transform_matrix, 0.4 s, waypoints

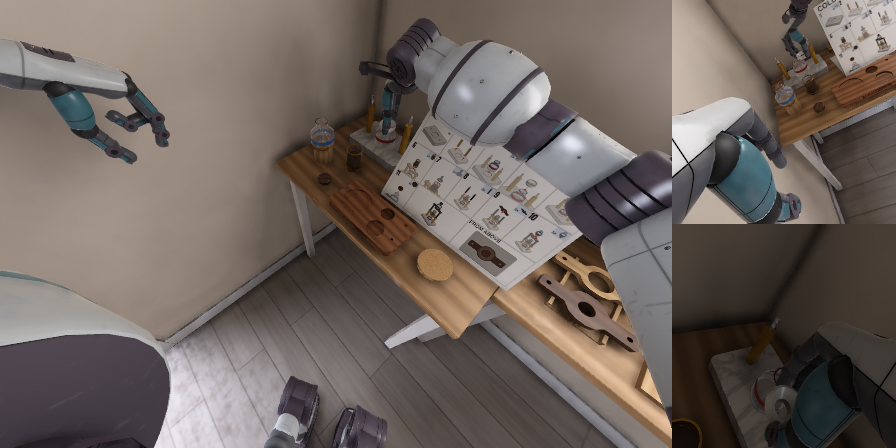R 892 106 143, -2 1 -100, 99 12 -2, 43, tips 22 24 153, 30 88 155, 5 89 154. L 420 479 293, 0 0 -100, -94 35 0, 22, tips 21 -29 154, 22 -87 155, 9 -55 93. Base. Camera 219 25 556, 52 19 -83, 35 -94 0
right matrix: -0.122 0.992 -0.019 0.892 0.992 0.122 0.009 0.106 0.012 -0.017 -1.000 0.143; gripper: 0.043; thumb: 0.022 0.024 0.153; index: 0.030 0.088 0.155; middle: 0.005 0.089 0.154
left matrix: -0.349 -0.937 0.001 0.420 -0.937 0.349 0.004 0.479 -0.004 0.001 -1.000 0.293; gripper: 0.022; thumb: 0.021 -0.029 0.154; index: 0.022 -0.087 0.155; middle: 0.009 -0.055 0.093
base: 0.000 0.000 0.000

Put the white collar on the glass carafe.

right matrix: 0.051 0.999 -0.011 0.952 0.999 -0.051 0.009 0.111 0.009 -0.011 -1.000 0.148; gripper: 0.029; thumb: 0.023 0.039 0.151; index: 0.029 0.078 0.153; middle: 0.006 0.084 0.153
left matrix: -0.349 -0.937 0.002 0.419 -0.937 0.349 0.002 0.479 -0.003 -0.001 -1.000 0.293; gripper: 0.021; thumb: 0.022 -0.029 0.154; index: 0.023 -0.086 0.155
